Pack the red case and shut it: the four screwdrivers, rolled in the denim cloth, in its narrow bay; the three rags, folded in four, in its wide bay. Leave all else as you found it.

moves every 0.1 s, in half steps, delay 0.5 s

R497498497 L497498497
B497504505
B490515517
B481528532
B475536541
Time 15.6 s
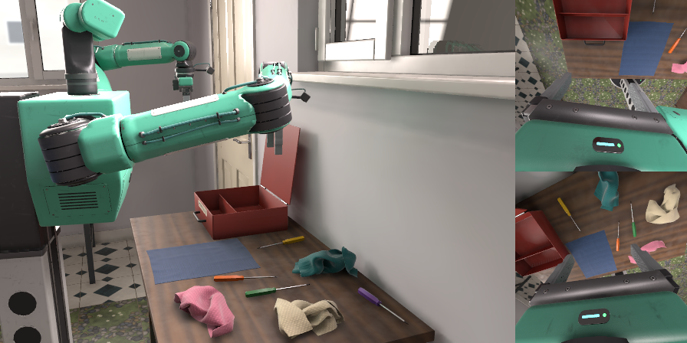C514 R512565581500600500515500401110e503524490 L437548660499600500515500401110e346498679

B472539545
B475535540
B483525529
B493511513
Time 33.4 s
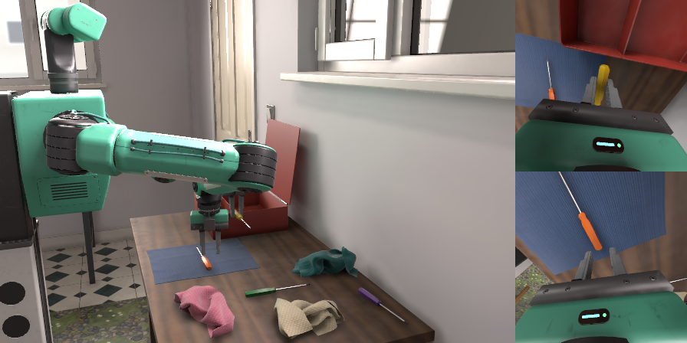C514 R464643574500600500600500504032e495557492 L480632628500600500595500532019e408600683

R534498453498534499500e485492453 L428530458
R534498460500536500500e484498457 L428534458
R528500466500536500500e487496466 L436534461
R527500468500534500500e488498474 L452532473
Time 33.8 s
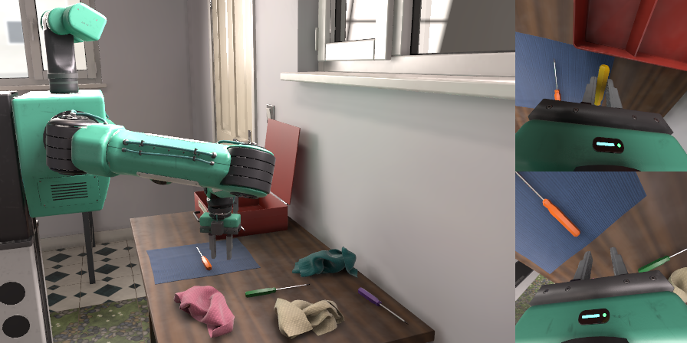C514 R474642561500600500597500478035e493556476 L474633625500600500595500532019e405602683

R527498471500534500503 L473528485
R526500472500534500500 L487524494
R523502473498534499500 L493522496
R522502474498532499500 L496518499
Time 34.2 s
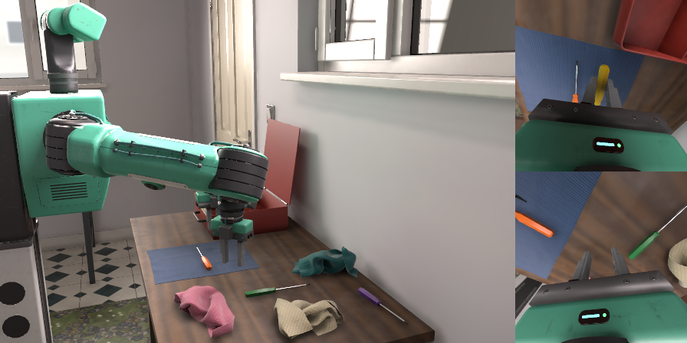C514 R482641550500600500587500451039e489554464 L459640616500600500595500532019e399607683

R522500477500532500500 L497518500
R522502480500532500500 L497516500
R520502480500530500503 L498514499
R517504483500528500500 L498514499
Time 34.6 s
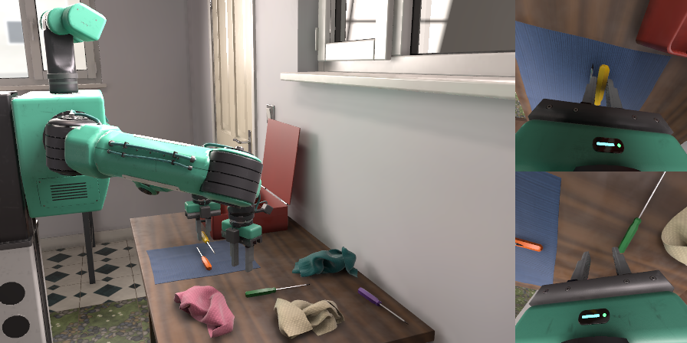C514 R488641544499600500571501430042e486554457 L452646612500600500595500532019e394611682

R517504486500528500500 L497514500
R515502489500528500500 L497512500
R513502490498524499500e500500500 L497510500
R508502494498514499500e502496501
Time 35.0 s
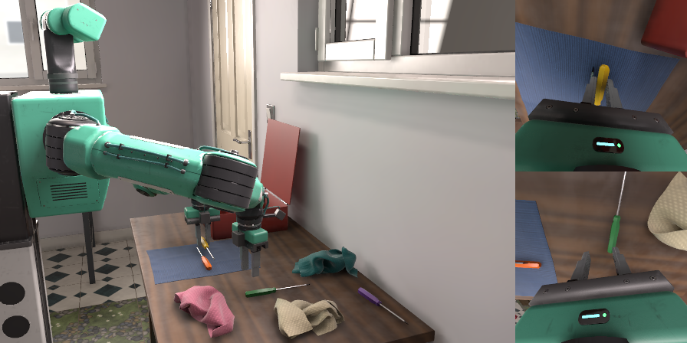C514 R494642538500600500551500414042e483555452 L452651612500600500595500532019e393613682

hold
hold
hold
hold
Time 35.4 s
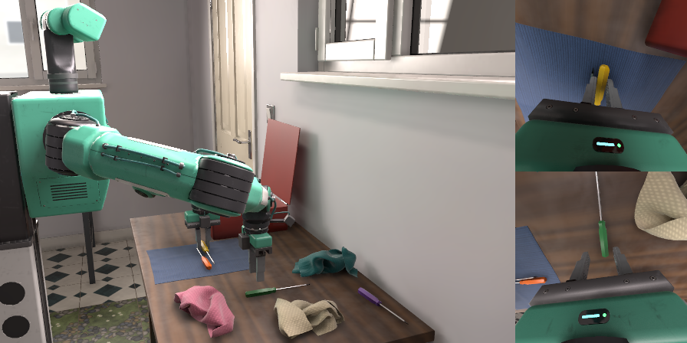C514 R498643535499600500531500405045e482556449 L452654611500600500595500532019e392614681

hold
R497496503
hold
hold
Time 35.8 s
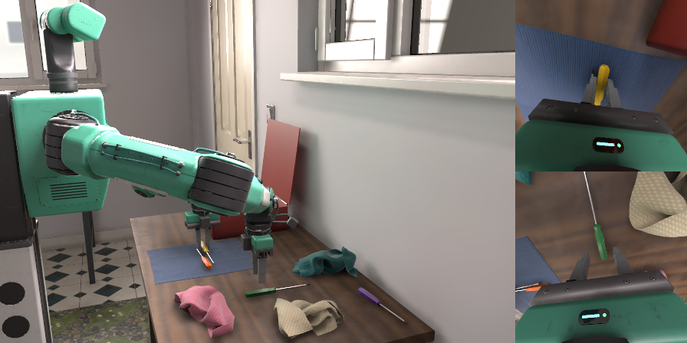C514 R499644534500600500525500403045e482555450 L452654611500600499595500532019e392614681

hold
L497504500501500498510
L497504500501500498509
hold
hold
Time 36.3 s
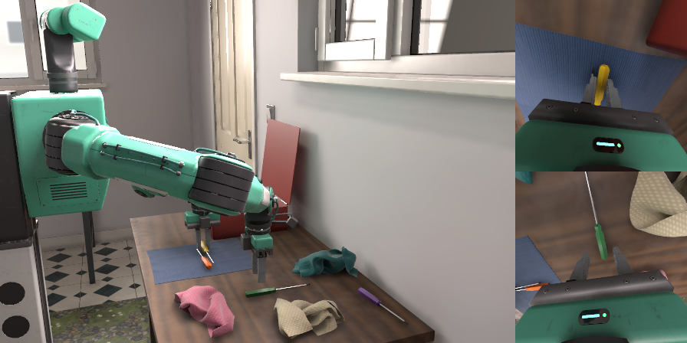C514 R499644534500600500525500403045e482555450 L452654611500600499595500532019e392614681

hold
hold
R497514500501498498500 L499492502500502500500
R498528499501498498497 L499478502
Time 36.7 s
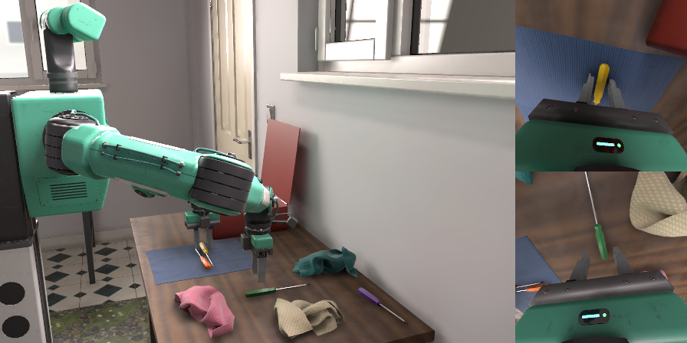C514 R499644534500600500525500403045e482555450 L452654611500600500595500532028e392614681

R497536497500498500500 L498468499501504498500
R498536499500496500500 L498466499
R500536497500496500500 L498466499500504500500
R497532497 L497470500
R498518499 L499482502
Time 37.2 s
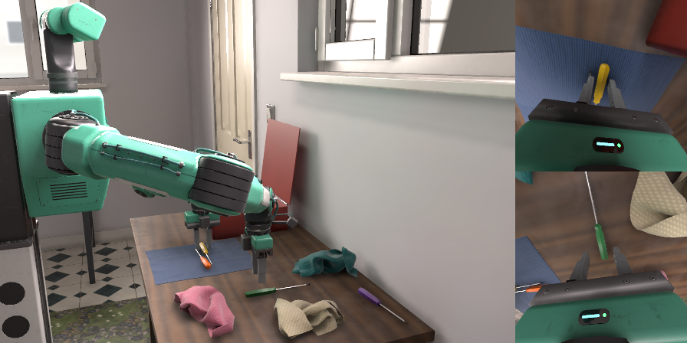C514 R499645534500600500526500403045e482556450 L452654611500600500595500532028e392613681

hold
hold
hold
hold
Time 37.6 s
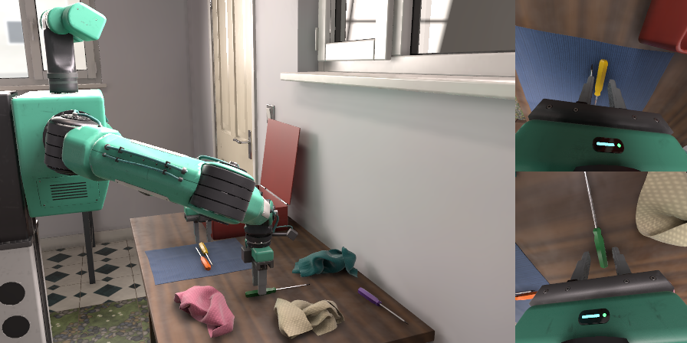C514 R499653534500600500528500404042e482560451 L452647611500600500596500529028e394612682

hold
L497500500
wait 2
L499500502
hold
R497498500500498500460
R497498500500498500460
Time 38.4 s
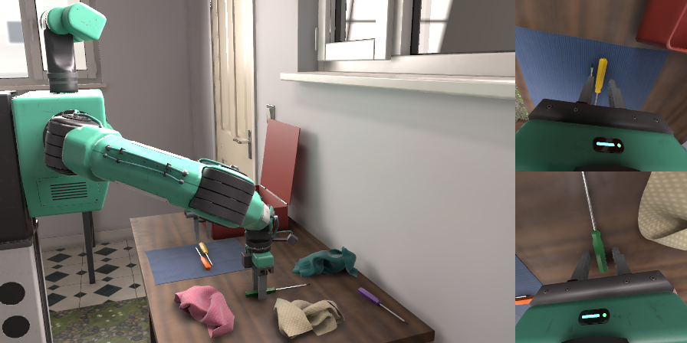C514 R499656533500600500528500404042e482561451 L452645611500600500596500529028e395611682

R499498502500500500460
R499498502500500500478
hold
hold
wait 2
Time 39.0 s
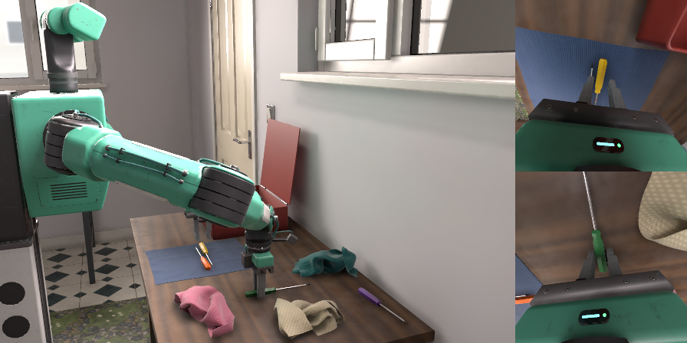C514 R499656533500600500529500404019e482561451 L452645612500600500596500529028e394611682

R496482502500498500500 L495490509500512500500e503486515
R493468502500496500500e503480497 L492482519500524500500
R492462504500494500500 L489478525500526500500
R493462505500494500500 L489478525500526500503
R493468505500494500500 L492478525500528500500
R493478505498494499500 L492478525500530500500
R491488508498488499500 L492478525500530500500
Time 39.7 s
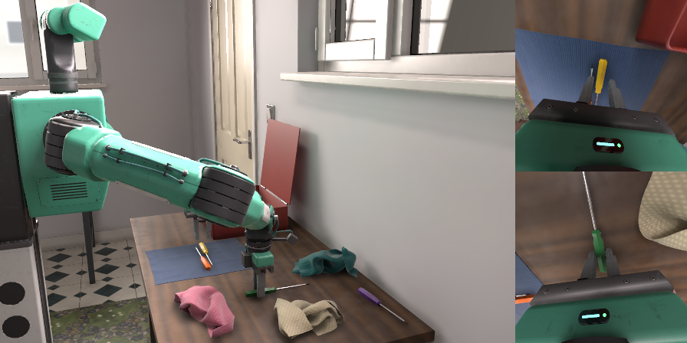C514 R499655534500600500530500405018e482561451 L452644612500600500597500525028e395610683

R490494512500482500500 L492478525498530499500
R488496514500478500500 L491478526498532499500
R486498514500478500500 L489478525500532500503
R485498518500478500500 L491478526502532501500
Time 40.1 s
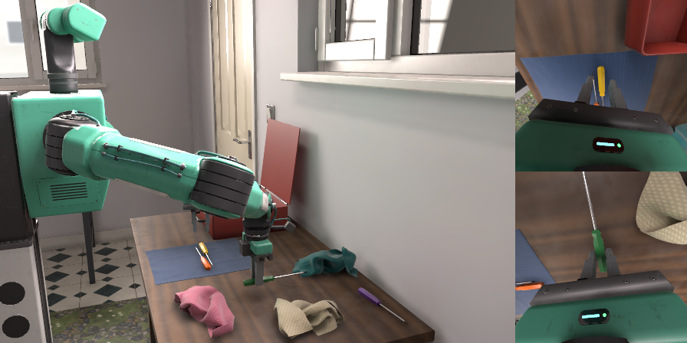C514 R498647535500600500534500406018e482556450 L450640618500600500600500505031e393605689

R482498521500476500500 L491478526500534500500
R482496524500476500500 L491480526500534500500e489468525
R481496526500478500500 L491480526500534500500
R478498529500476500500e515496529 L491478526500534500500
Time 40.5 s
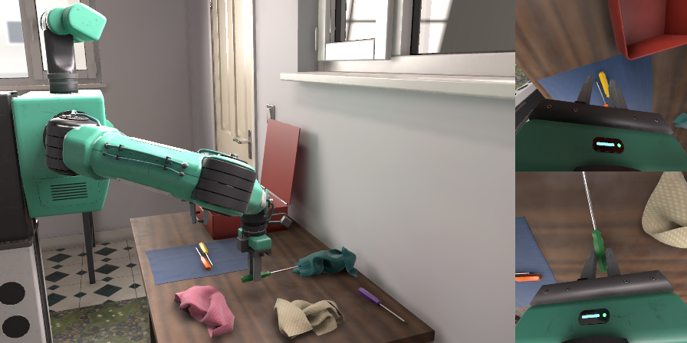C514 R496645537500600500546500411018e483556452 L448635623501600500598499480031e391599694

R477498530501476498500e515494531 L491480526500536500503
R477496533501476498500 L492480525500536500500
R477498533500476500500 L492482525500536500500
R476498535500474500500 L492482525500536500500
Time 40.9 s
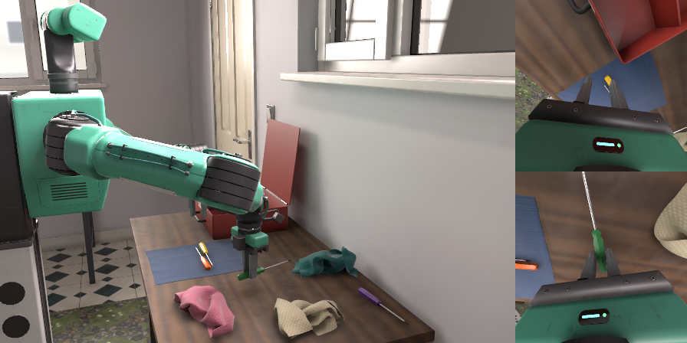C514 R493645542500600500561500421018e485556456 L447631629500600500590500456034e388593700

R475498536500474500500 L493482523500536500500
R476498537500476500500 L493484523500536500500
R476498537500476500500 L492486525500536500504
R476498537502474501500 L493486523500538500500
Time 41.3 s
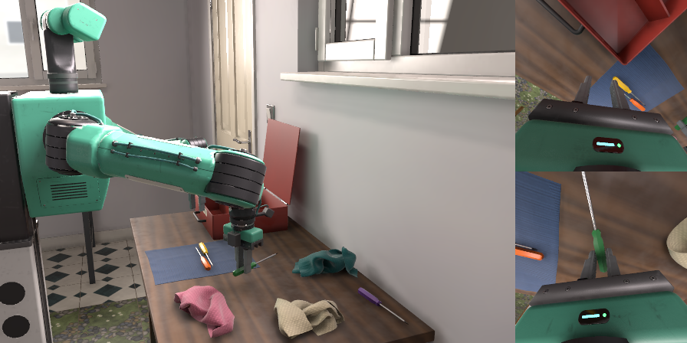C514 R488645548500600500575500433018e488556462 L445627635500600500574500433037e384587704

R476498537502474501500 L495488522500538500500
R475498536500474500500e511500546 L496488520500536500500
R476498535500474500500e511494546 L493488520500536500503
R477498536501476498500e508500546 L493490520500538500500
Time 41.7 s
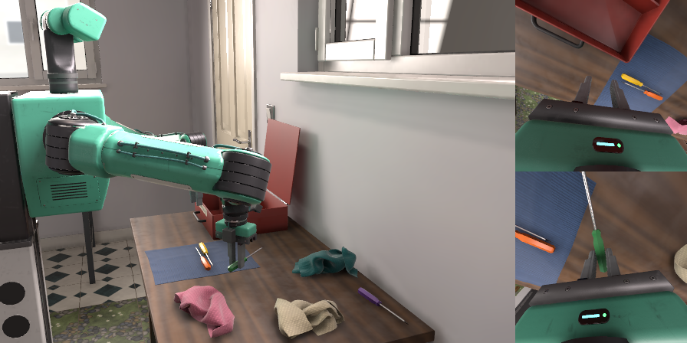C514 R483645557500600500586500449018e491557471 L444623641500600500552500415037e380582708

R479498534501476498500 L496490520500538500500
R480498530500474500500 L496488520501536498500
R480498527500474500500 L494488519501536498504
R481498526500476500500 L496490517502536501500
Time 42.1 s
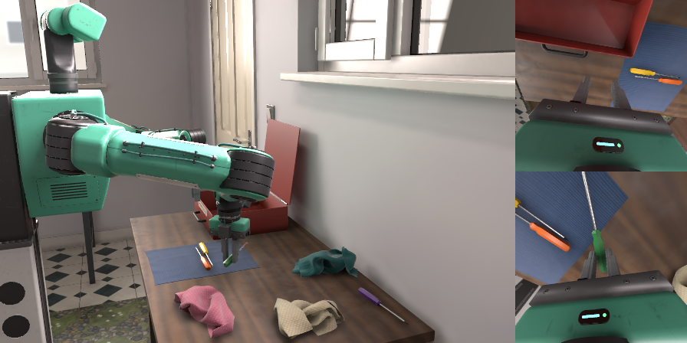C514 R478645565500600500595500467018e493557480 L443621646500600500526500403041e376578710

R485498524500476500500 L496490517502536501500
R488498521500476500500 L496490517500536500500
R487498518502476501500 L496490517500534500504
R488498514503476500500 L496492515500534500500
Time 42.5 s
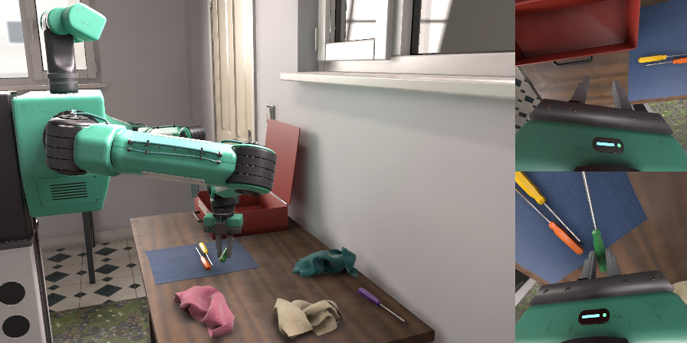C514 R473645573500600500599500487018e495557489 L442619651500600500497500400044e372574713

R491498511501476498500 L496492515500534500500
R494498508500480500500 L496492515501534498500
R495500506500486500500e501494514 L496492515501534498503
R495504503500492500500 L497492513500534500500
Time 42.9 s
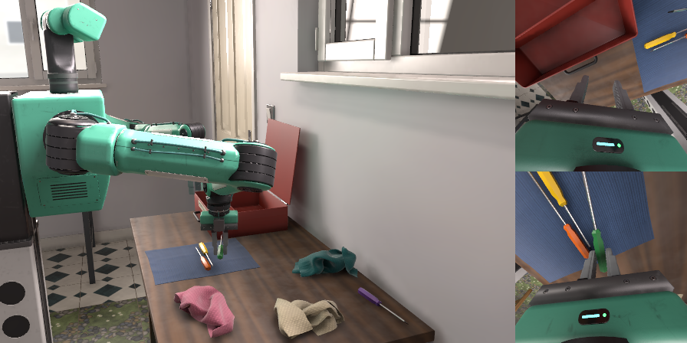C514 R470645579500600500600500506018e495558496 L441617655500600500469500405048e369571714

R496508502500496500500 L497492513500532500500e490486505
R496512502500496500500 L497494510500532500500
R496514502 L497496510500530500503
R497516500500498500500 L497496513500530500500
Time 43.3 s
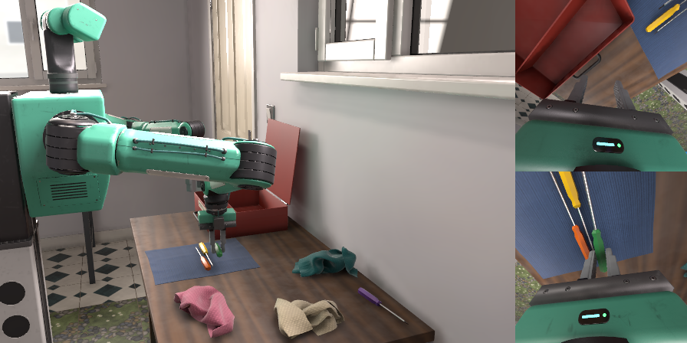C514 R468645582500600500597500523018e495557500 L440616659500600500445500417052e366569715

R497516500500496500500 L497494510500530500500
R497516500 L498494509501528498500
R497518500501498498500 L498496509501528498500
R497518500501496498500 L496498507500526500500
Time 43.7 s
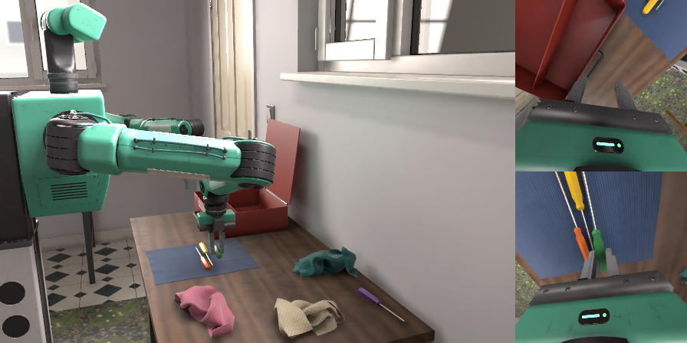C514 R467647583500600500596500528018e495558502 L440614663500600500425500434055e363566716

R498514499 L496498507500524500503
R498508499 L497498503502514501500
L498498499
hold
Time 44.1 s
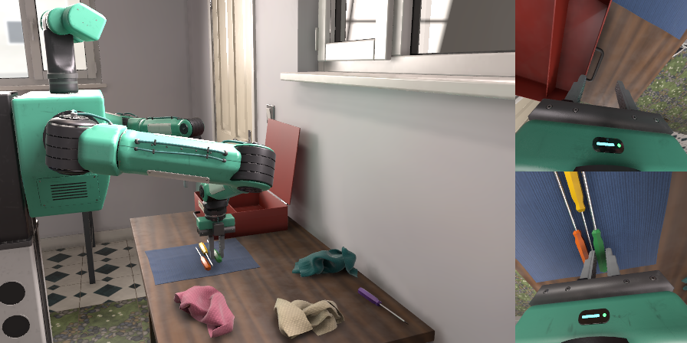C514 R467651584500600500595500530018e495560503 L439614665500600500412500452058e361565716

hold
hold
hold
hold
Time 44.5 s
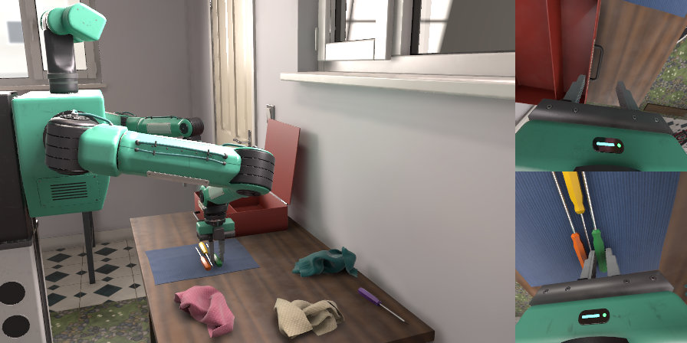C514 R467654584500600500595500532018e495562504 L439614667500600500405500468061e360564717

R500498497
R501498496 L500496494
R500498494
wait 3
R498500499500500500510
